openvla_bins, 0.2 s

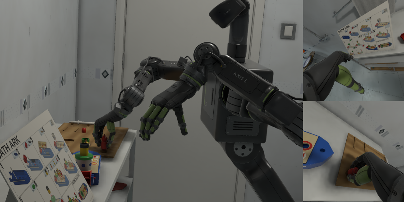R -182 162 1925, -7 98 20, -93 -13 33, 21, tips 16 28 125, 21 64 126, 4 64 125, -12 78 122, -28 80 109. L 33 81 1299, -5 98 20, 90 -4 42, 96, tips 15 12 123, 21 -106 124, 4 -106 125, -13 -107 122, -28 -104 102. Base. Camera 613, 6 -98 -21

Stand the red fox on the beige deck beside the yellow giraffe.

128 122 125 128 128 128 15 128 130 127 128 127 128 128 127 128 128 128 128 128 128 128 128 128 128 128 128 128 255 128 128 128 128 128 128 128 128 128 128 128 128 128 128 128 128 128 128
